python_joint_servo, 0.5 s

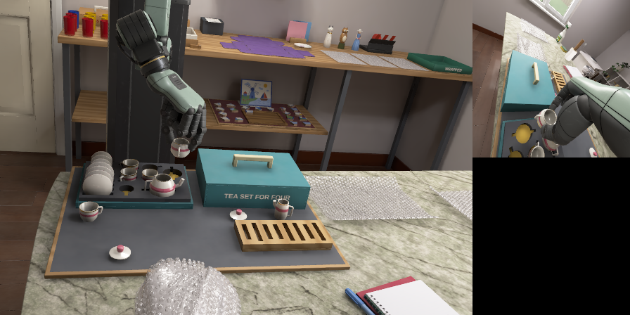R joints 17 4 113 33 -97 -54, 522 -7 135, 1 0 -100, 67 74 0, 21, tips 19 29 148, 20 85 150, 8 53 76, -13 51 68. Torso joints 694. Base. Camera 1435 -238 557, -84 34 -43, 31 94 14
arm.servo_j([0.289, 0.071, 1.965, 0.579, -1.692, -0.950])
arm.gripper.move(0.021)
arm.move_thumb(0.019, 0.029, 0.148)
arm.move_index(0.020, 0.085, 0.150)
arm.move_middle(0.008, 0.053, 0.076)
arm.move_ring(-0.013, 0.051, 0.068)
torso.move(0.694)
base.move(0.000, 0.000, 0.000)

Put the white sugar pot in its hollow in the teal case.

arm.servo_j([0.334, 0.065, 1.810, 0.648, -1.736, -1.285])
arm.gripper.move(0.006)
arm.move_thumb(0.021, 0.038, 0.146)
arm.move_index(0.021, 0.075, 0.148)
arm.move_middle(0.008, 0.054, 0.075)
arm.move_ring(-0.013, 0.052, 0.068)
